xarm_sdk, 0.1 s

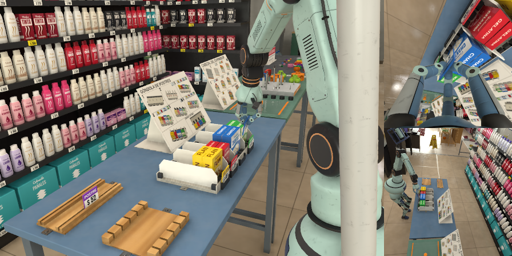R 338 -324 175, 16 -18 -97, 98 13 14, 1, tips 0 -11 147, 6 4 146, -6 4 146. Base. Camera -90 718 565, 50 -79 -35, -85 -53 -3
arm.set_servo_cartesian([338.0, -324.0, 174.8, 171.8, 11.7, 95.9])
arm.set_gripper_position(7)
arm.move_thumb(0.0, -10.8, 147.0)
arm.move_index(6.3, 4.3, 146.4)
arm.move_middle(-5.9, 4.2, 146.1)
base.move(0.0, 0.0, 0.0)

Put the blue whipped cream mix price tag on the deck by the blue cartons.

arm.set_servo_cartesian([335.2, -327.7, 131.4, 172.1, 12.0, 95.9])
arm.set_gripper_position(0)
arm.move_thumb(0.0, 0.1, 141.9)
arm.move_index(-1.7, -2.6, 141.2)
arm.move_middle(2.2, -4.6, 140.1)
base.move(0.1, -0.1, 0.0)
